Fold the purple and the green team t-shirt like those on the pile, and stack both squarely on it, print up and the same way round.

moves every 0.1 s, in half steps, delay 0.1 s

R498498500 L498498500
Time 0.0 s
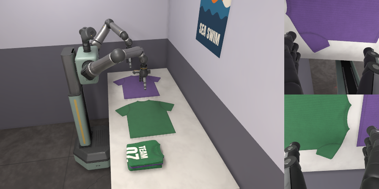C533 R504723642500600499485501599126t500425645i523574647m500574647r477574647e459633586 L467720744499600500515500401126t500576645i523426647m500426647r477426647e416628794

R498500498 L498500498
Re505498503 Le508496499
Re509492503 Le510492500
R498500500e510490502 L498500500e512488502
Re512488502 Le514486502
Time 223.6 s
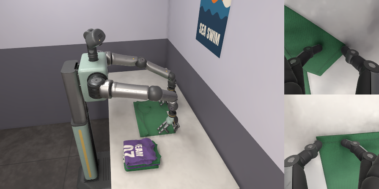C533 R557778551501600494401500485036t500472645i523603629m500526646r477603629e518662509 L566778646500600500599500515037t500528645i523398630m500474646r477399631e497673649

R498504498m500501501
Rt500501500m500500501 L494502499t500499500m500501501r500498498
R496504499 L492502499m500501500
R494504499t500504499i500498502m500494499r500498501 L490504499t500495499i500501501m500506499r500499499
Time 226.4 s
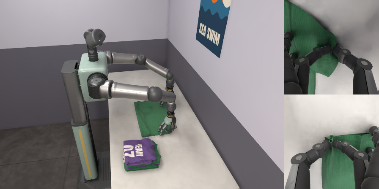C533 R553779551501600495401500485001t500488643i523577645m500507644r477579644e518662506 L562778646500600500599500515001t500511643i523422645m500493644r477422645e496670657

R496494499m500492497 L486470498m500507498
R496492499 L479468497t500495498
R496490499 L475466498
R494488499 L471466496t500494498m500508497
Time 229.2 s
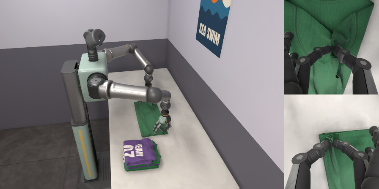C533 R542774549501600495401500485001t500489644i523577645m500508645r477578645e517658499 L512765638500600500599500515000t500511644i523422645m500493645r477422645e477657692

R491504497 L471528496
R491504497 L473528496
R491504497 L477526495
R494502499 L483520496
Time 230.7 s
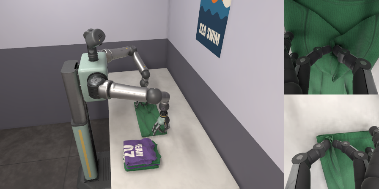C533 R540776549501600495401500485001t500489644i523577645m500508645r477578645e516660498 L504775637500600500599500515000t500511644i523422645m500493645r477422645e476664693

hold
L500498500
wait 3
R496498499 L496500499
R494498499 L494500499
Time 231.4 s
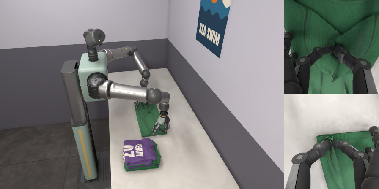C533 R540776549501600495401500485001t500489644i523577645m500508645r477578645e516660498 L504775637500600500599500515000t500511644i523422645m500493645r477422645e477664693

R492498499 L491498497
R490498498 L491498497
R490500498 L492498499
R490500498i500501500 L492498499
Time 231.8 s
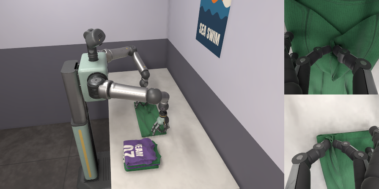C533 R539776549501600495401500485001t500489644i523577645m500508645r477578645e516660497 L503775637500600500599500515000t500511644i523422645m500493645r477422645e476664693

Rt500503498i500507497m500495498r500506497 Lt500496498i500494497m500504498r500494497
Rt500497500i500518490m500503500r500517491 Lt500503500i500486492m500496500r500486492
Rt500493501i500518489m500509502 Lt500507501i500481489m500491502r500481489
Rt500492501i500518488m500510502r500516489 Lt500508501i500484490m500490502r500485490
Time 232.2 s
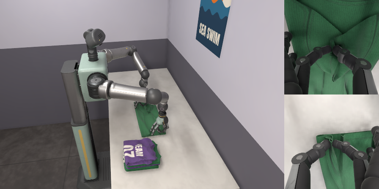C533 R538776548501600495401500485002t500488644i523583642m500508645r477584642e516660497 L502775637500600500599500515001t500511644i523418643m500492645r477417643e476664693

Ri500512491 Lt500507501i500489492r500489492
Ri500507495r500504496 Lt500504500i500492494r500492494
Rt500499500i500503497m500501500r500504496 Lm500499500
Rt500499500m500501500 Lt500501500m500499500
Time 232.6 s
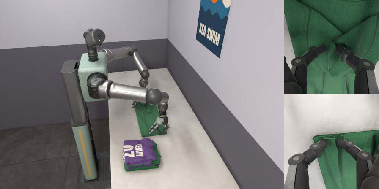C533 R538776548501600495401500485018t500481645i523602630m500517647r477596635e516660497 L502775637500600500599500515018t500518645i523401632m500483647r477401632e476664693

R498496500t500498500m500502500 Lt500502500m500498500
Lt500502500
Ri500502498 Lt500502500
Ri500502498m500501500 Lm500499500
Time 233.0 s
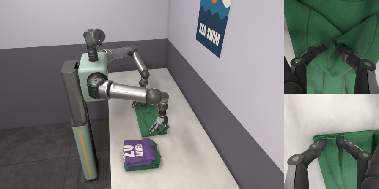C533 R538776549501600495401500485021t500480645i523598633m500519647r477596635e516660497 L502775637500600500599500515021t500520645i523397629m500481647r477397629e476664693

Rt500497500m500503500 Lt500503500m500497500
hold
Ri500502498
hold
R498498498t500497500m500503500 Lt500503500m500497500
Ri500504497
hold
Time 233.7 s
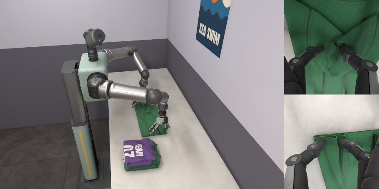C533 R538776548501600495401500485028t500476645i523595635m500522647r477596635e516660497 L502775637500600500599500515028t500523645i523398629m500478647r477398629e476664693

Rm500501500 L498496498
Rt500497500i500504496m500503500 Lt500503500m500497500
R498496500i500504496 L498498500
Lm500498500
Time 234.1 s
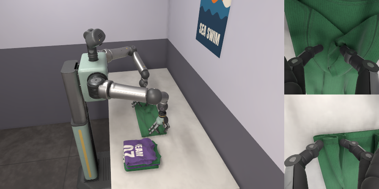C533 R538776548501600495401500485032t500474645i523599632m500524647r477596635e516660497 L502775637500600500599500515032t500526645i523398629m500475647r477398629e476664693

Ri500503498m500501500
Rt500497500m500503500 Lt500503500m500498500
Ri500504496
Rm500502500
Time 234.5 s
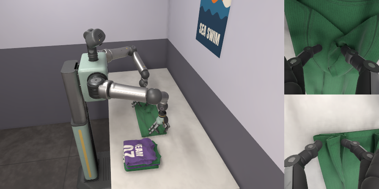C533 R538776549501600495401500485037t500472645i523600632m500527647r477596635e516659497 L502775637500600500599500515037t500528645i523398629m500473647r477398629e476664693

Ri500502498
hold
Rt500499500m500501500 Lt500501500m500499500
R500498498t500497500m500503500 Lt500503500m500497500
L498496498
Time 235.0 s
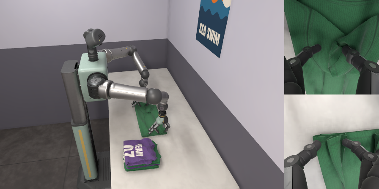C533 R538776549501600495401500485042t500469645i523603629m500529647r477596635e516659497 L502775637500600500599500515041t500530645i523398629m500471647r477398629e476664693

Rt500498500m500502500
Lt500501500
Rt500497500m500503500 Lt500503500m500497500
hold
Rm500502500
Rt500499500 Lm500499500
R498496500t500497500m500503500 Lt500503500m500497500
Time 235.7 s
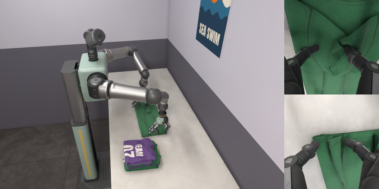C533 R538776548501600495401500485050t500465645i523603629m500533647r477596635e516659497 L502775637500600500599500515050t500534645i523398629m500467647r477398629e476664693

hold
hold
Rm500501500
hold
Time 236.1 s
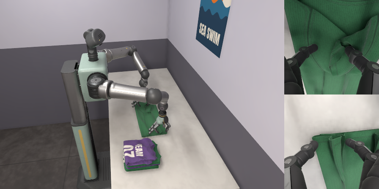C533 R538775549501600495401500485054t500463645i523603629m500535647r477596635e516659497 L502775637500600500599500515054t500536645i523398629m500465647r477398629e476664693

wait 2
R496496499500500502500
R494494499501500504500 L496496499500500502500
R493492497499500506500 L492494499499500506500
R491490497497500509500 L491492497498500510500
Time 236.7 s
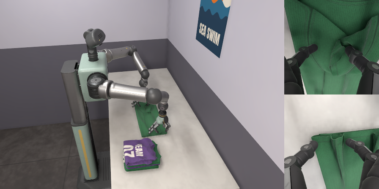C533 R537775548499600495401498485055t500463645i523603629m500536647r477596635e516659497 L502774637499600500599501515054t500537645i523398629m500464647r477398629e476664693

R490488500498500512500 L490492498498500512500
R488488500498500514500 L488492498498500512500
R486490498498500514500 L488492498498500512500
R483492496498500514500 L488492498498500514500
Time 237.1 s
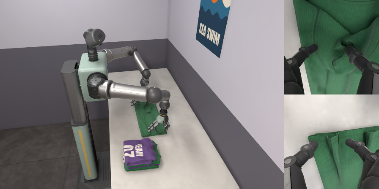C533 R535773548490599493402490486055t500463645i523603629m500536647r477596635e516658498 L500773636491600498598510515055t500537645i523398629m500464647r477398629e477663692

R483494496498502514500 L486494498498500514500
R484494498498502514500 L485496496498500512500
R483494496500500510500 L483496496500500510500
R481496497499500508500 L484496498499500508500
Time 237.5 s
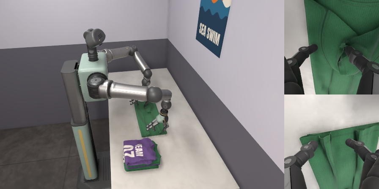C533 R532772548479598492403478487055t500463645i523603629m500536647r477596635e517659500 L497772636480598497597520515055t500537645i523398629m500464647r477398629e478663691

R479498497 L486498498
R479498497e502496502 L484498498500500502500
R479498495 L483498496
R481498497 L483498496
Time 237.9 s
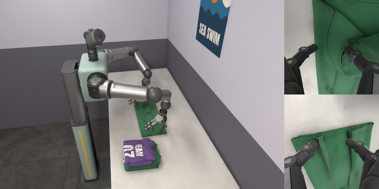C533 R528771547476597491404475487055t500463645i523603629m500536647r477596635e517658500 L494772636477597496596524515055t500537645i523398629m500464647r477398629e478663691

R479500497 L483498496
R479498497 L483498496
R479498497 L483498496
R481496497 L486496498
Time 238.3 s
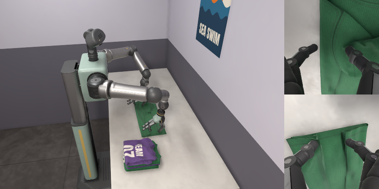C533 R524771547476597491404475487055t500463645i523603629m500536647r477596635e516658498 L490771635476597497596524515055t500537645i523398629m500464647r477398629e477664692

R481496497 L486494498
R483494496 L486492498
R485494496 L488492498
R488494498 L490492498
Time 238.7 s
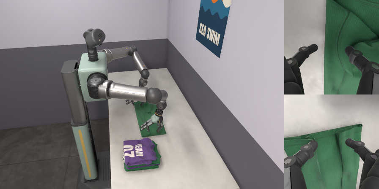C533 R520771546476597491404475487055t500463645i523603629m500536647r477596635e516658496 L488771635477597497596524515055t500537645i523398629m500464647r477398629e476663693

R490496498
L496496499
hold
hold
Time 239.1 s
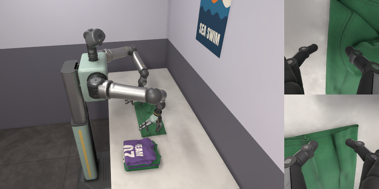C533 R519770546476597491404475487055t500463645i523603629m500536647r477596635e516658495 L486770634476597497596524515055t500537645i523398629m500464647r477398629e476663694

hold
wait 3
R496494501 L498494500
R496488503 L500488500
R497480505 L502484500
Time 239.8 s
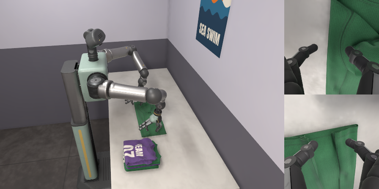C533 R518769546476597491404475487055t500463645i523603629m500536647r477596635e516657495 L486769634476597497596524515055t500537645i523398629m500464647r477398629e476663694

R497476505 L502480500
R497474507500506500500 L504476501498506500500
R496472511500512498500 L508474501498514498500
R496476517499516496500 L512476500498518498500e511478492
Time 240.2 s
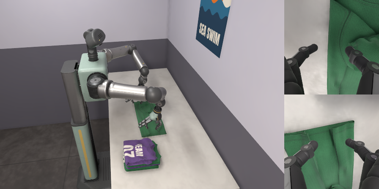C533 R518764547476597492404475490055t500463645i523603629m500536647r477596635e515655494 L488764635476597496596524511055t500537645i523398629m500464647r477398629e475661694

R495484521499520496500 L514482500498518498500
R494486527499522496500 L523486503498520498500
R495488535499522496500t500502500m500498500r500507494 L529488502498522498500t500498500m500502500
R494490543501522496500t500505500m500495500 L535488501497524496500t500495500m500505500
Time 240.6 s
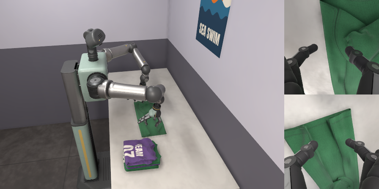C533 R518761553478597495402478505055t500463645i523603629m500535647r477596635e515654494 L492761635477597498597523496055t500537645i523398629m500464647r477398629e477657693

R495490547501526494500 L540490500497526496500
R493490550499526494500t500501500m500499500 L542492500498526498500t500499500m500501500
R494492553499528494500t500505499i500498502m500493499r500502498e509504535 L544492499496526499500t500496499i500501501m500507498r500501501
R496492555501530494500t500502500i500500501m500498500r500502498e507502533 L546492499495528497500t500499500i500500499m500502500r500500499
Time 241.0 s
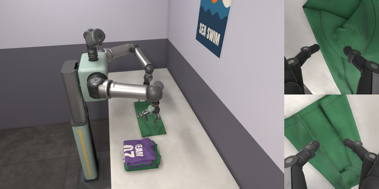C533 R517759564482598499404482523048t500466645i523603629m500532647r477600631e517655499 L501759635479598500595521477047t500533645i523398629m500468647r477398629e480654689

R496494555501530494500t500503499m500496499 L546494497497530496500t500498500m500504500
R494496553501530494500t500501500m500501500r500504496 L546496497497530496500t500494499i500501501m500507499r500501501
R494496552501530494500 L546496495495532497500t500499500i500498498m500499500r500498498
R495498547499532494500i500501499 L542496496495532495500m500498500
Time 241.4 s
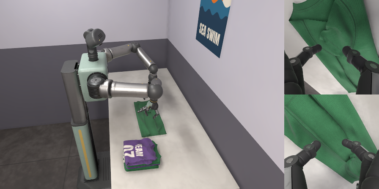C533 R516758576487599503412487545042t500469645i523602630m500529646r477600632e518657506 L512758635480598502588518456038t500530644i523401632m500474646r477401632e484652683

R495498549499532492500 L540498496495532495500i500496497r500496497
R495498547501532492500 L538500496495532497500i500496496r500496496
R495500547501532492500 L540498494497532496500i500497497r500497497
R495500547501532494500 L539498490497532496500
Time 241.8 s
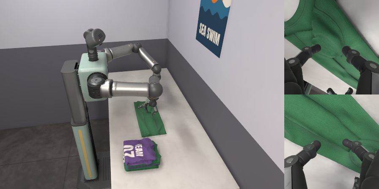C533 R516758587493600505424492565043t500469645i523601630m500529646r477600631e518659514 L521758634483599502574514435042t500530645i523398630m500471646r477398630e487651678

R497500547499534494500 L539500490495532497500
R497500547499534492500 L539502490495532497500
R495502547501532492500 L539500488495532495500
R495502547501532492500e494508552 L539500488495532495500
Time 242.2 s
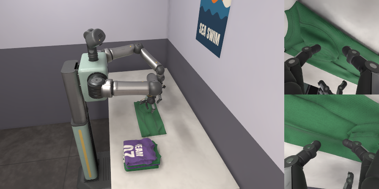C533 R516759597500600505443496582043t500469645i523601630m500529646r477600631e518662524 L531759632486599503557510418042t500530645i523397629m500471646r477397629e491650672

R497502549501532494500e492500558 L538502486497532496500
R497504547499530494500e490494558 L538504484497530496500e518500457
R497504547499530494500e487490561 L538504484497530496500
R497504549501528492500e485496559 L538502484495528497500
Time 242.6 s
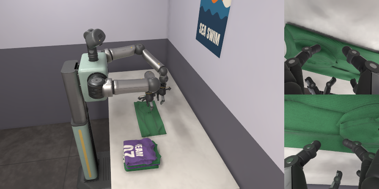C533 R516760608506600504464498593043t500469645i523601630m500529646r477600631e516662536 L540760630489599503536507407042t500530645i523397629m500471646r477397629e494650665

R497506547501526492500 L536506484495528497500
R496506543501526494500 L536506484497528496500
R500504538501526496500 L532504483497524496500
R499506533499524494500 L526506484497524496500e508522471
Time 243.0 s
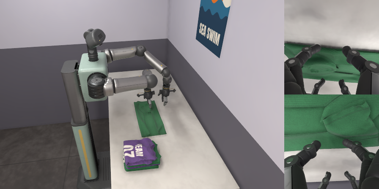C533 R516761618511599503484499599043t500469645i523601630m500529646r477600631e513662548 L548761627492600502515503401042t500530645i523397629m500471646r477397629e497650657

R498506529499524494500 L522506487498522498500e508526473
R498504525501522496500 L519504489498520498500
R499502520501518496500 L515502492497518496500
R498502514499516496500 L511500490497518496500
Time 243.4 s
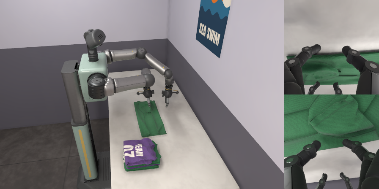C533 R516763625515599500501500600043t500469645i523601630m500529646r477600631e509665556 L553763624493600501499501400042t500530645i523397629m500471646r477397629e498654651

R498502510499516496500 L507500493498516498500
hold
hold
hold
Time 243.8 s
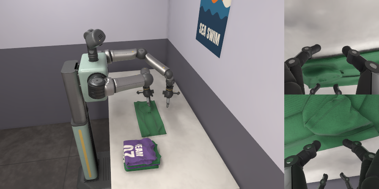C533 R516763627517599499509500600043t500469645i523601630m500529646r477600631e506666560 L555763623494600500490500400042t500530645i523397629m500471646r477397629e499654650

hold
R498498498
hold
L495498497
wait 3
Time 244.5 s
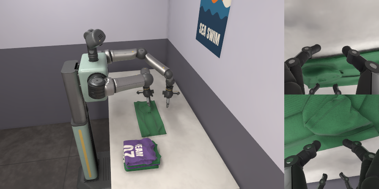C533 R516763627517599499509500600043t500469645i523601630m500529646r477600631e507666560 L555763623494600500490500400042t500530645i523397629m500471646r477397629e499654650

Re498488502
Re496470513
Re494460517 L498498498
Re494464515
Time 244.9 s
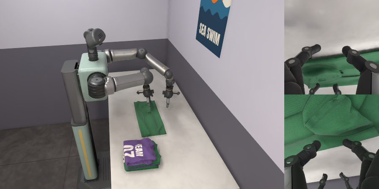C533 R516763627517599499509500600043t500469645i523601630m500529646r477600631e506663561 L555763623494600500490500400042t500530645i523397629m500471646r477397629e499653650

hold
hold
hold
hold
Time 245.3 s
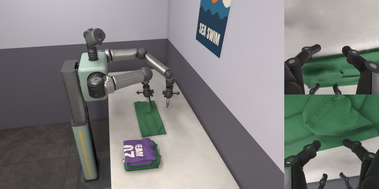C533 R516763627517599499509500600043t500469645i523601630m500529646r477600631e505658563 L555763623494600500490500400042t500530645i523397629m500471646r477397629e499653649

hold
B499500504
B494500517
B487501535
B481501550
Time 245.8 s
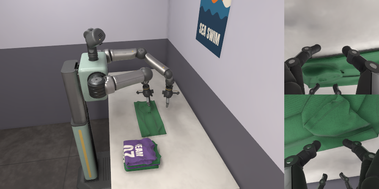C533 R515763629517599499507500600043t500469645i523601630m500529646r477600631e505658565 L554764625494600500492500400042t500531645i523397629m500471646r477397629e496653651

B478501557
B478501557
B481501549
B488501534
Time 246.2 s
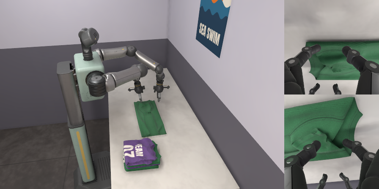C533 R494763645517599502491500600043t500469645i523601630m500529646r477600631e496658580 L533763648495600499509500400042t500531645i523397629m500471646r477397629e473653664

B495500514
hold
hold
hold
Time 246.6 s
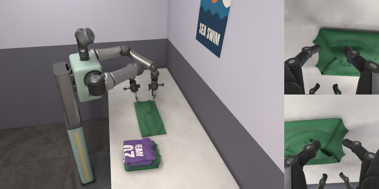C533 R487763650517599503485500599043t500469645i523601630m500529646r477600631e492658585 L526763655495600499515499401042t500531645i523397629m500471646r477397629e465654667

hold
hold
hold
hold
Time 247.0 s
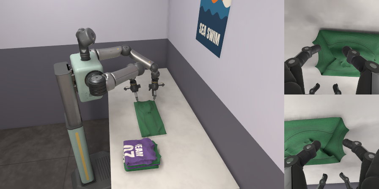C533 R487763650517599503485500599043t500469645i523601630m500529646r477600631e492658585 L526763655495600499515500401042t500531645i523397629m500471646r477397629e465653667

hold
R500502498 L498502498
R498506498 L496506500
R496512498 L496512502
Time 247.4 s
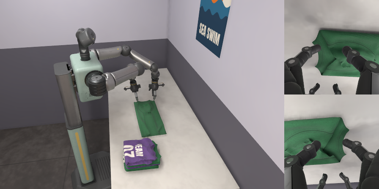C533 R487763650517599503485500599043t500469645i523601630m500529646r477600631e492658585 L526764655494600499514500401042t500531645i523397629m500471646r477397629e465653667

R498518498 L498518502
R500522500 L498522500
R500524498e496528502 L496524500
R498524498e496532500 L496524502e500532496
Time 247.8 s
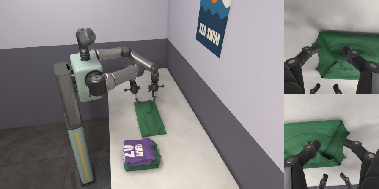C533 R487767650517599503485500599043t500469645i523601630m500529646r477600631e491661586 L526768656494600499514500401042t500531645i523397629m500471646r477397629e465656666

R500524498e496530500 L496524502e500536496
R500524500e494526501 L496522502
R500520500 L498518500502500498500
R498514498 L496514498
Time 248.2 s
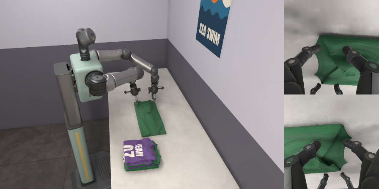C533 R487773650517599503485500599043t500469645i523601630m500529646r477600631e490667586 L525773656494600499515500401042t500531645i523397629m500471646r477397629e465662666

R498508496 L496510498
hold
R498500498
hold
